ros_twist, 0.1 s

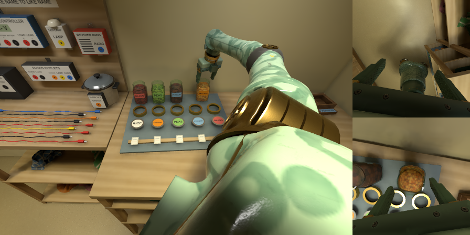R 328 -776 147, 15 -12 -98, -60 -80 1, 79. L 570 149 186, -3 0 -100, 0 -100 0, 110. Base. Head -59 45. Camera 88 -71 580, 36 -61 -70, -86 -51 0

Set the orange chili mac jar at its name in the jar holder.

right_twist: {linear: {x: 0.016, y: -0.020, z: -0.064}, angular: {x: 0.00, y: 0.00, z: 0.00}}
right_gripper: {position: 0.079}
left_twist: {linear: {x: 0.000, y: 0.000, z: 0.000}, angular: {x: 0.00, y: 0.00, z: 0.00}}
left_gripper: {position: 0.110}
cmd_vel: {linear: {x: 0.000, y: 0.000}, angular: {z: 0.00}}
head: {pan: 0.00, tilt: 0.00}
